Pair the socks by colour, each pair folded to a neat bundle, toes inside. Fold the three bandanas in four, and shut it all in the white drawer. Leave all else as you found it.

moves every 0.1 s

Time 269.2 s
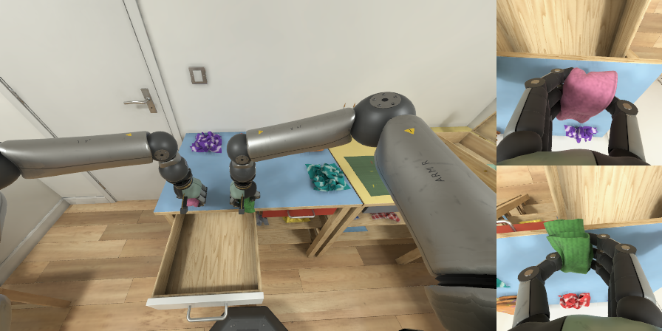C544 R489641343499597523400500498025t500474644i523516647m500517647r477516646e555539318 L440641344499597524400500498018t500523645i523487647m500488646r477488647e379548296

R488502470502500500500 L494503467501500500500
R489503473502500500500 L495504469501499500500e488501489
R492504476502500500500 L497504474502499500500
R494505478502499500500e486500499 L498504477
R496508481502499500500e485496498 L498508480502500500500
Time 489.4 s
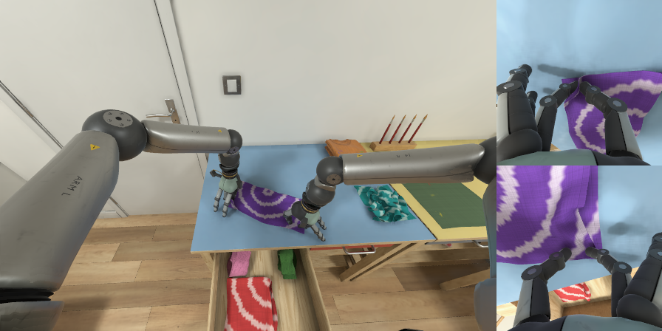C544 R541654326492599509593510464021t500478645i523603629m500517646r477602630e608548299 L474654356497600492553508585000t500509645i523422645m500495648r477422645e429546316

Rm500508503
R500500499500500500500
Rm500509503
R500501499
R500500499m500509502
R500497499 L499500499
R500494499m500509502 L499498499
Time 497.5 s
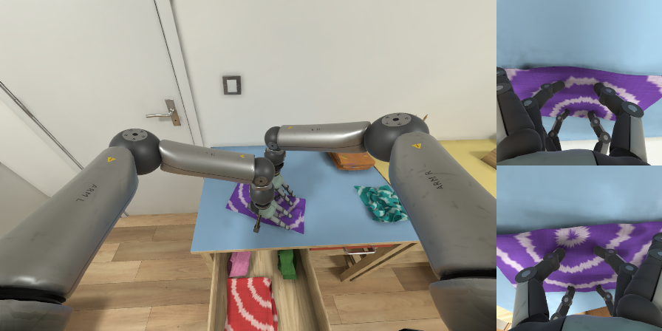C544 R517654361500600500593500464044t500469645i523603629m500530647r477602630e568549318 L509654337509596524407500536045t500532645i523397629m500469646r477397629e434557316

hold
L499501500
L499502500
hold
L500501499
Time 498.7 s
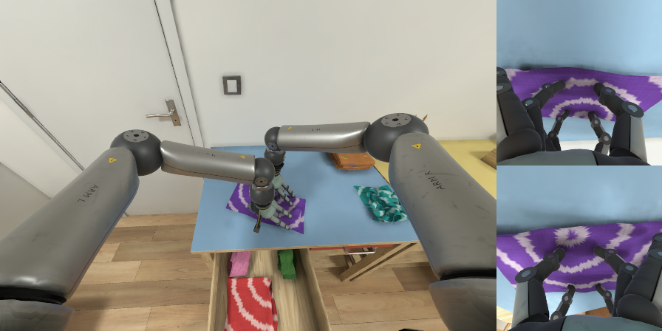C544 R518654361500600500593500464044t500469645i523603629m500530647r477602630e568549318 L509655338510596525407500536044t500532645i523397629m500470647r477397629e435557317

hold
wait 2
R500499500
R500499501
R500500502
R501501503
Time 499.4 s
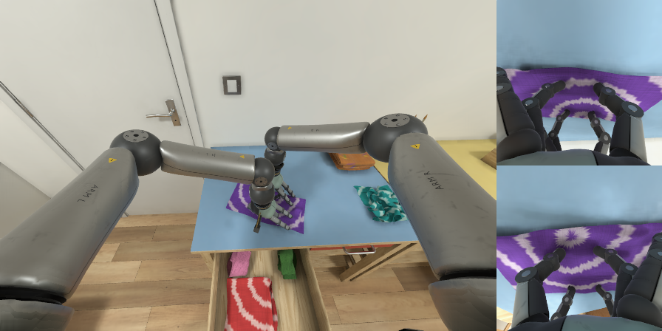C544 R518655362500600500593500464044t500469645i523603629m500530647r477602630e568549318 L509655338510596525407500536044t500532645i523397629m500470647r477397629e434557317

R501501503
R501501504 Lm500499500
R501500504 Lt500499501
R501500503t500499500 L499502499
hold
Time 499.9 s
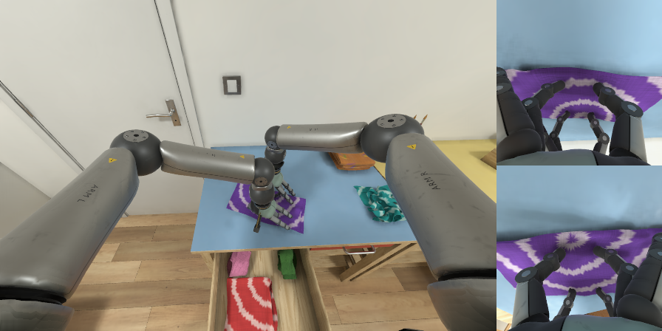C544 R518655364500600500593500464043t500469645i523603629m500530647r477602630e567550318 L509655338510596525407500536044t500531645i523397629m500470647r477397629e434558317

R500500500
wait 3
R500501500
Lt500500499
R500502499
Lm500501500
hold
Rm500501501
hold
hold
Rt500503500m500497500 Lt500497500m500503500
R500502500t500504500m500496500 Lt500496500m500505500
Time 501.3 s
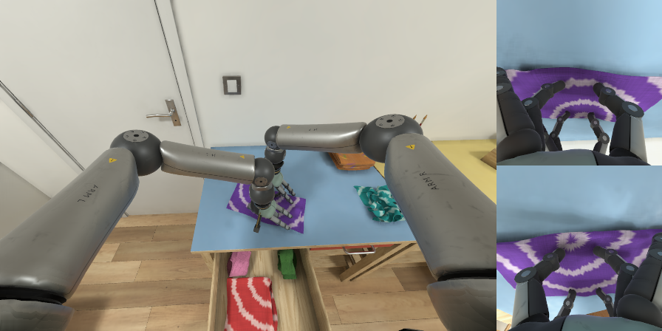C544 R519655364500600500593500464044t500469645i523603629m500530646r477602630e566550319 L509655338510596525407500536043t500531644i523397629m500470646r477397629e434558317

Rt500504500
Rt500504500m500496500 Lt500496500m500505500
Rt500504500 Lt500496500m500504500
Rt500504500m500496500 L500503499t500496500m500504500
Rt500504500 Lt500496500m500504500
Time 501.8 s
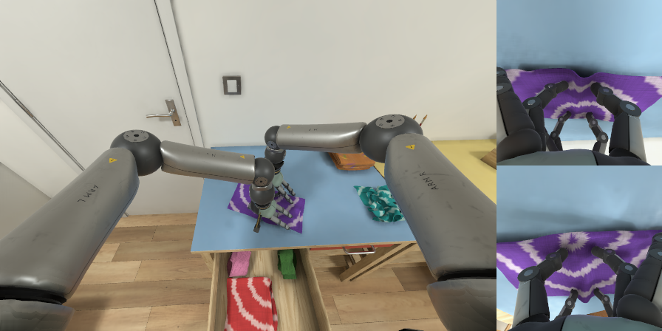C544 R519655365500600500593500464036t500474645i523603629m500527646r477602630e566550319 L509655338510596525407500536034t500527644i523397629m500476646r477397629e435558317

R500503499t500504501m500496501 L499502498t500496500m500504500
Rt500504501 Lm500504500
R500502499t500505500m500496501 Lt500496500m500504500
Rt500506500m500495500 Lm500504501
Rt500506500m500495500 Lt500496501m500504501
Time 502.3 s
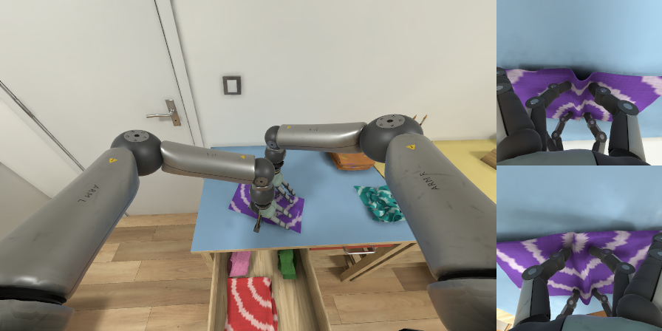C544 R518655365500600500593500464027t500479645i523603629m500523646r477602630e566550319 L509655338509596525407500536025t500523644i523397629m500481646r477397629e435558317

Rt500506500m500495500 Lm500504500
Rt500506500m500496500 L499503499t500496500m500505500
Rt500506500m500496500 Lt500495500m500505500
Rt500505500m500496500 Lt500495500m500505500
Rt500505500m500496501 L499502498t500495500m500505500
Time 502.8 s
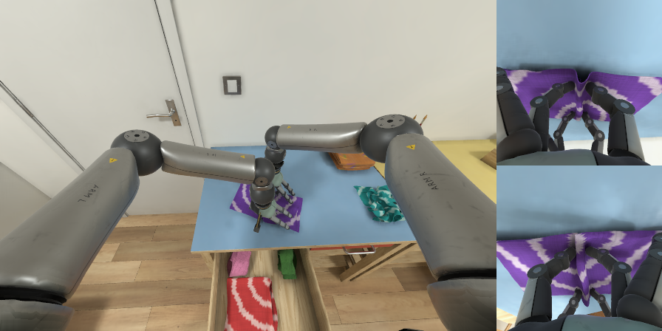C544 R518655365500600500593500464014t500486645i523603629m500517646r477602630e567550319 L509655338509596525407500536014t500518645i523397629m500486647r477397629e435558317

Rt500505500m500496501 Lt500495500m500505500
Rt500506500m500495500 Lt500495500m500506500
Rt500506500m500494500 Lt500495500m500505500
Rt500506500 Lt500495500m500506500
Rt500506500m500499500 Lt500494500m500507500
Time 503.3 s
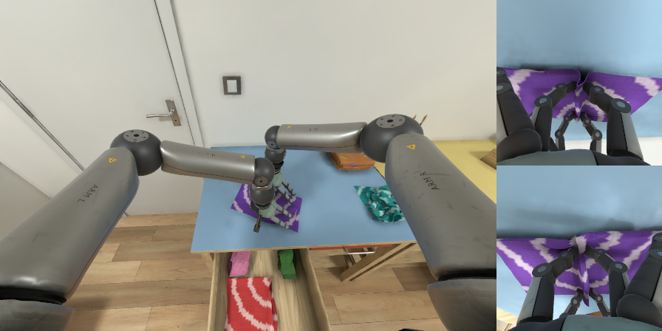C544 R518655365500600500593500464005t500492646i523603629m500514647r477602630e566550319 L509655338510596525407500536006t500514645i523397629m500490648r477397629e435558317

R500502499t500503499m500498499 Lt500493497i500501501m500511495r500501501
Rt500513493i500497502m500480491r500499501 Lt500480490i500504503m500529483r500505504
Rt500523485i500494505m500464479r500496503 Lt500470483i500506505m500542469r500506505
R501502498t500530479i500494505m500456468r500493506 Lt500468480i500506505m500544465r500506505
Ri500494505m500456469r500494505 Li500506505r500506505
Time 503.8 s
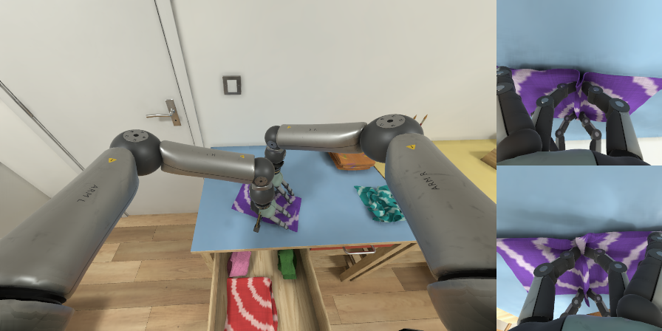C544 R518655365500600500593500464000t500494645i523598633m500512646r477598633e567550318 L509655338510596525407500536001t500512645i523402633m500493646r477403633e434557317

R501502499i500494505r500494505 Li500506505r500506505
Ri500493505m500457470r500493505 Lt500469481i500507505r500507505
Ri500493504 Li500506504r500506504
R501503499i500493504r500496503
Ri500493504r500496502 Li500504502r500504502
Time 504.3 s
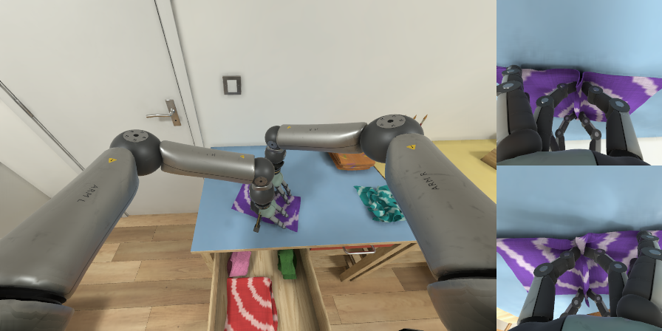C544 R518655365500600500593500464000t500494645i523588640m500512645r477590639e567550318 L509655338510596525407500536001t500512645i523411640m500493646r477411640e434558317

Ri500493504 Li500504502r500504502
Ri500493504 Li500504502r500504502
R501502499i500494503r500496502 Li500505502r500505503
Rr500494503 L500503498i500505502r500505502
Li500505502
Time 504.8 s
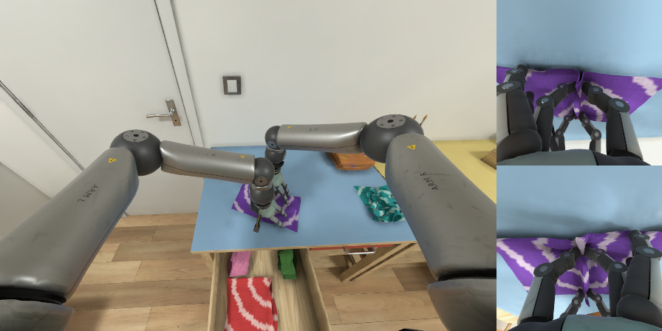C544 R518655365500600500593500464000t500494645i523579645m500512645r477584643e567550318 L509655338510596525407500536001t500512645i523418643m500493646r477418644e435558317

R501503499r500495502 Li500504502r500502501
Rr500496502 Lr500503501
Ri500499500 L499502498
R501502499
L500503498
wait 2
R501497499 L499498498500499501500
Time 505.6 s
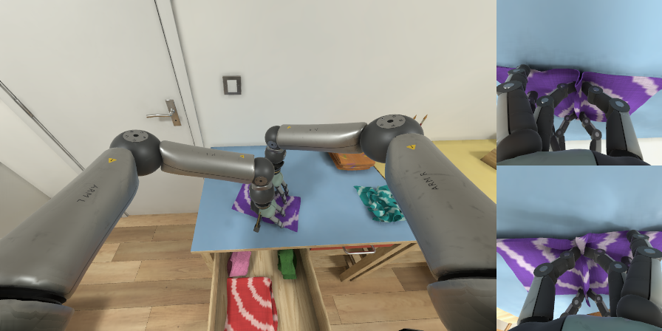C544 R518655365500600500593500464000t500494645i523577645m500512645r477578645e567550318 L509655338510596525407500536001t500512645i523420644m500493646r477423645e434558317

R501491499500499500500 L499492498
R500482499500498500500 L500483499500498501500
R500476498500497500500 L500476499499497500500
R499474498500497500500 L499474499499497500500e502478499
R499474498499497499500 L498475499500498501500e504472499
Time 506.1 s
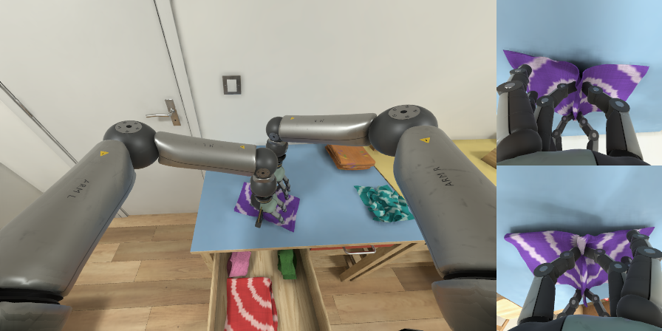C544 R519645364500600500595500467000t500494645i523577645m500512645r477578645e569543317 L509645338508597524405500532001t500512645i523422645m500493646r477423645e435550316

R500475498499497499500 L499476499500498501500e504476498
R500474499500498500500 L499475500499498500500e503476497
R500476497499500500500 L498475498499500501500e501476496
R501472498499503500500e498481497 L499472499500502500500e498475495
R502472497499504500500e498478495 L499473498499504500500
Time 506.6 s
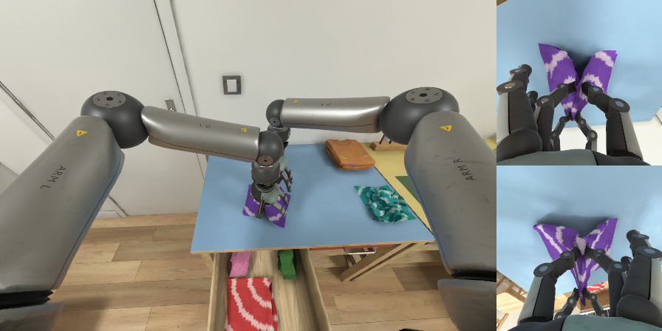C544 R519632364500600498595500468000t500494645i523577645m500512646r477578645e569535315 L509632338507597524405499532001t500512645i523422645m500493646r477423645e435536314

R502470497499505500500e500479494 L498470498499505500500e495477494
R502471496499505500500e500480494 L497471497500505500500e496473492
R503473495499505500500e499479493 L497473496500505501500e495476492
R503476494499505500500 L496477496499505501500e494484494
R502480494499505500500 L496481497499505500500
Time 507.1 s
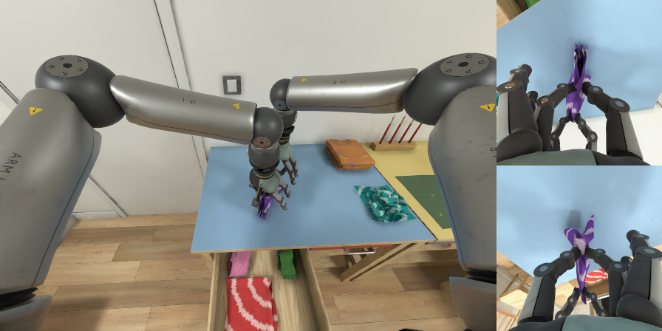C544 R520617362499600497591500459000t500494645i523577645m500512646r477578645e570523312 L508617337509597522409499541001t500512645i523422645m500493646r477423645e432524311

R500486494499508501500e501491496 L495485497500507500500
R499491492499510501500e501489495 L493490495500510500500
R498492488499512501500 L490493493499512501500
R496492485499513501500 L487493492499514501500
R495494482499514501500 L484494491499514500500
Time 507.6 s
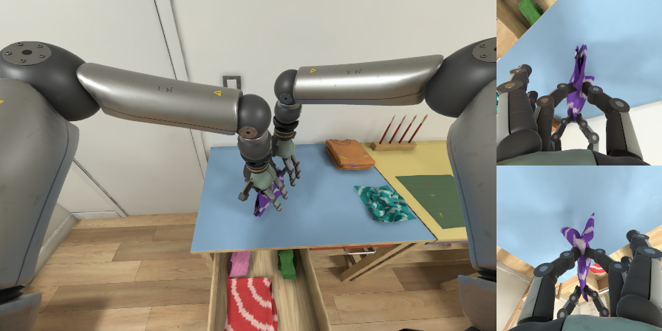C544 R520611357496600496581500442000t500494645i523577645m500512645r477578645e574519309 L503611334513597519419499558001t500512645i523422645m500493646r477423645e425520309

R493495480499514501500e506497497 L481495490499514500500
R493496479498514501500e505493495 L479495489499514501500
R492495477498514501500 L479496488499514501500
R492497477499514501500 L481497488499514501500
R493498477499514501500 L482497489499514501500
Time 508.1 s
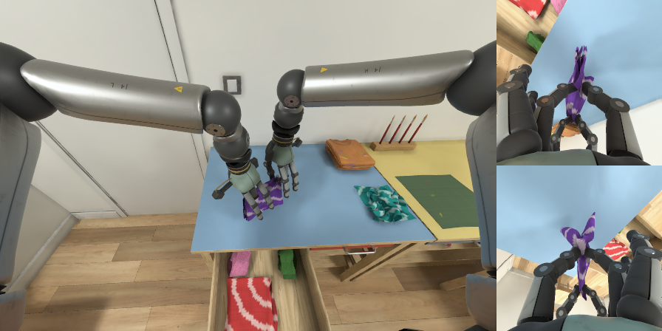C544 R516609346493600495562500422000t500494645i523577645m500512645r477578645e579517306 L493609329516598513438500578001t500512645i523422645m500493646r477423645e412519305

R494499478498514501500 L484498490498514500500
R494499479497514501500 L486499490497514500500
R494499479496513500500 L486500490497514501500e488499495
R494499478496513500500 L487499490497514501500e490498495
R494499478496513500500 L488499489496513500500e490500495
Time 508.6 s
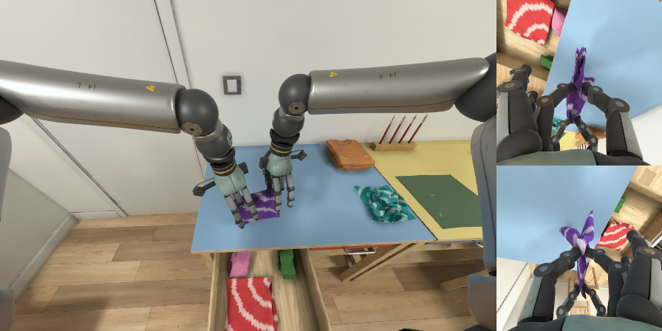C544 R512609334490599492540496408000t500494645i523577645m500512645r477578645e583520306 L485609323518598504461503592001t500512645i523422645m500493646r477423645e403519302

R495499478496513500500 L489500490496513500500
R494500477496513500500 L489499490496514500500
R494500477496513501500 L490499490496514501500
R495500477496513501500 L491499490496513501500
R495499477496513500500 L492499490496513501500
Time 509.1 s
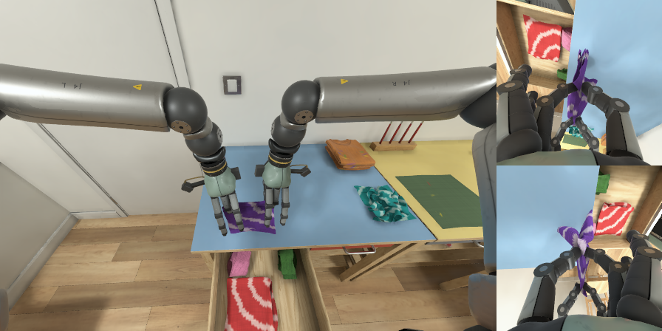C544 R508609322487598488515490402000t500494645i523577645m500512645r477578645e587523306 L480609318517598492486511598001t500511644i523422645m500493646r477423645e399519300

R495499481497510500500e501501500 L493499492497510500500
R497500486497507500500 L494500495498507500500
R499500492 L497500496498504500500
hold
hold
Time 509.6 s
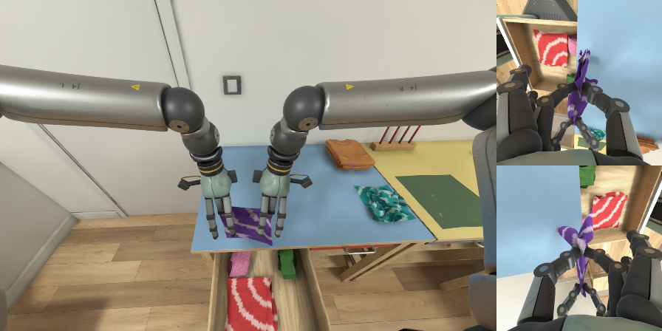C544 R507609316485598485504486401000t500494645i523577645m500512645r477578645e588523306 L478609316516598486498515599001t500511644i523422645m500493646r477423645e398519300

hold
L499499499
R500499499
hold
hold
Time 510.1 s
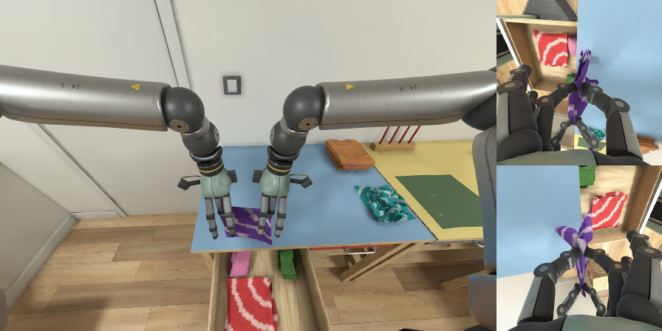C544 R507609316485598485504486401000t500494645i523577645m500512645r477578645e587523306 L477609316516598486498515599001t500511644i523422645m500493646r477423645e398519300

hold
hold
hold
hold
hold
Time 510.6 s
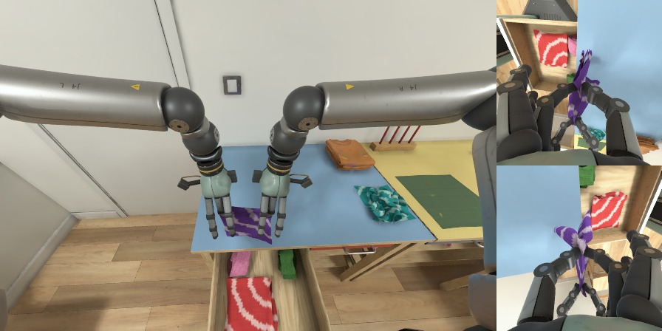C544 R506609316485598485504485401000t500494645i523577645m500512645r477578645e587523306 L477609316516598486498515599001t500511644i523422645m500493646r477423645e398519300

B497500500
B488500500
B476499500
R501497496501500500500 B464499500
B454498500
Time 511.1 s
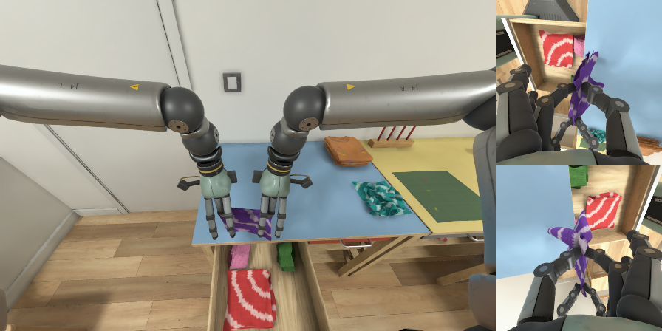C544 R507609314485598485504485401000t500494645i523577645m500512645r477578645e588523304 L477609314516598485498515599001t500511644i523422645m500493646r477423645e398518298

B446498500
B440498500
B438498499
B438498499
B441498500
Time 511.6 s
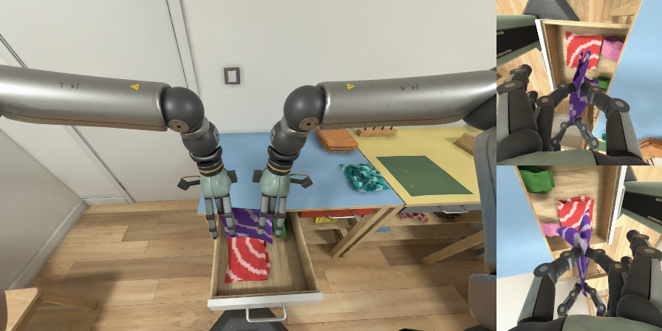C544 R507609316485598486504486401000t500494645i523577645m500512645r477578645e588523306 L477608316516598486498515599001t500511644i523422645m500493646r477423645e398519300

B445498500
B454498500
B464499500
B475499500
B487500500
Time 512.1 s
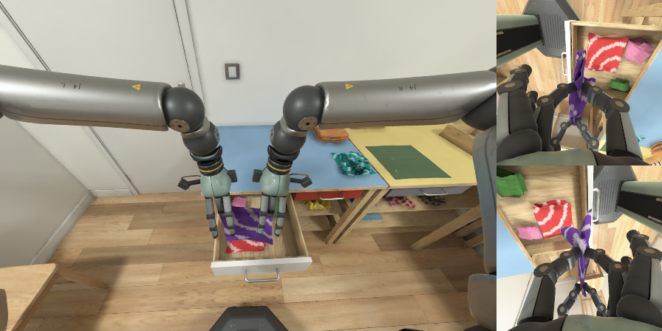C543 R506609317485598486504486401000t500494645i523577645m500512645r477578645e587524307 L477609317516598486498514599001t500511644i523422645m500493646r477423645e398519302

hold
hold
hold
hold
R501498496
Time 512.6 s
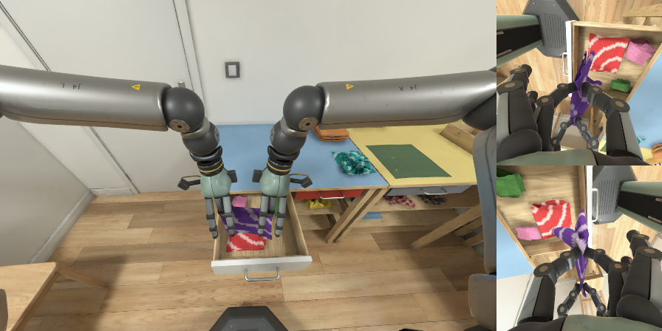C544 R507609316485598485504486401000t500494645i523577645m500512645r477578645e588523305 L477609316516598485498515599001t500511644i523422645m500493646r477423645e398519299

hold
hold
hold
R500500499500500500500
hold
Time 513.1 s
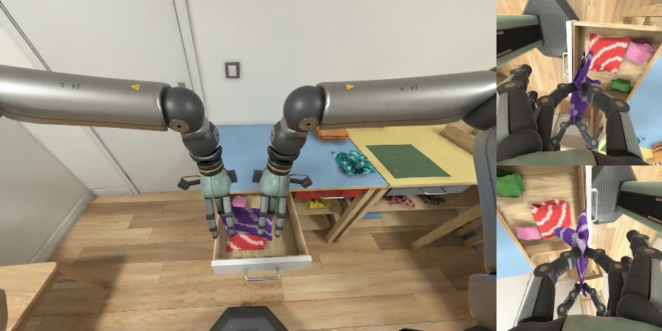C544 R506609315485598485503486401000t500494645i523577645m500512645r477578645e588523306 L477609316516598486498515599001t500511644i523422645m500493646r477423645e398519300

L500499498
hold
hold
R500503499499500500500 L500504499499500500500
R500508498498500500500 L500508498498500500500
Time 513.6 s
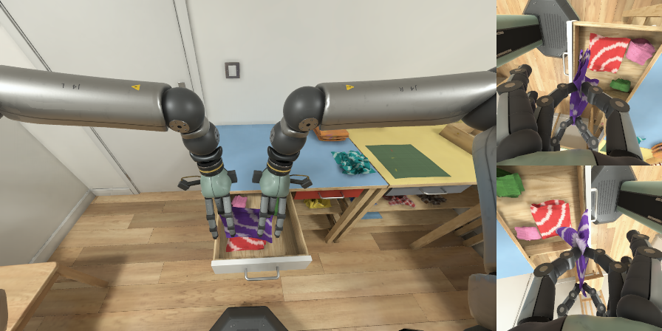C544 R506609315485598485503485401000t500494645i523577645m500512645r477578645e587524306 L477609316516598485498515599001t500511644i523422645m500493646r477423645e398519300

R500514497497499500500 L500514497497500500500
R501518496496499500500 L500517496496500500500
R501519496496500500500 L500519495496501500500
R500519496496500500500 L500519495496501500500
R500518496496499500500 L500519496496500499500
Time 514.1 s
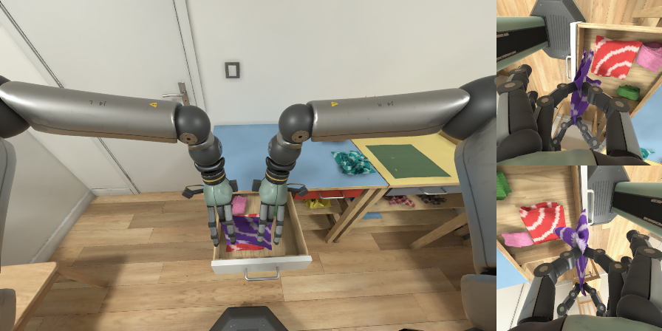C544 R506619314485596478504478403000t500494645i523577645m500512646r477578645e586530309 L477619314515596478499523597001t500511644i523422645m500493646r477423645e399525304

R500519495495499500500 L500519496496500499500
R500519495495500500500 L499519496496500500500
R500518496496500500500 L500518496496500500500
R500519495496499500500 L500519495495501500500
R500519496496500500500 L500518496496501500500e506511506
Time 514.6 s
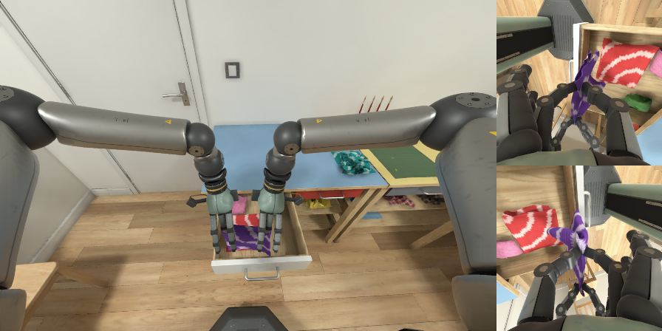C544 R506630311486594469505469405000t500494645i523577645m500512646r477578645e584538312 L477630312516594469499531595000t500511644i523422645m500493646r477423645e401533307

R500519496496500500500 L500518496496500500500e505510505
R500518495496500500500e494510504 L500518496496500500500e505512505
R500514496497500500500 L500515496497500500500e503510504
R500510497498500500500 L500510497498500500500
R500505498 L499506498
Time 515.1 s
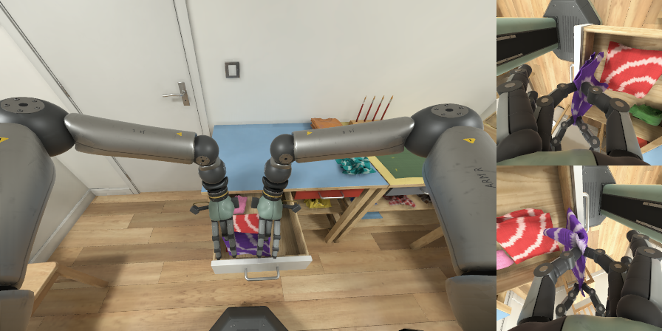C544 R506639310486592463505463407000t500494645i523577645m500512646r477578645e582543313 L477639310516592463500537593000t500511644i523422645m500493647r477423645e404538309

hold
R500499499500500500500 L500499499
hold
hold
hold
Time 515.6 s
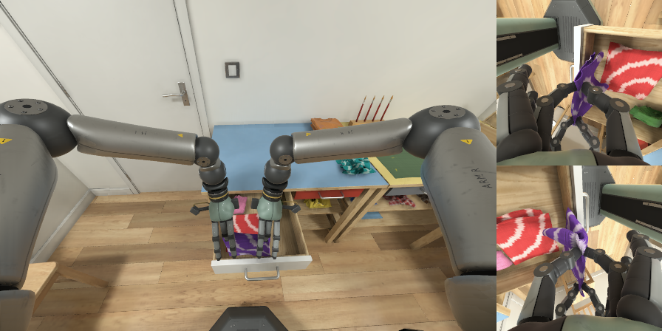C544 R506639310486592462506463407000t500494645i523577645m500512646r477578645e582543314 L477639310516592463500537593000t500511644i523422645m500493647r477423645e404539309

hold
hold
hold
hold
L500499499500500499500
